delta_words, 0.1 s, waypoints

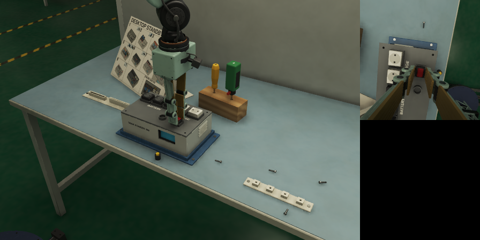R -26 619 941, 0 100 0, -55 0 -84, 30. Base. Camera 759, -1 56 83, 100 2 0

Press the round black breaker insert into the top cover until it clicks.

R up 10 tipaway 0 B499500500
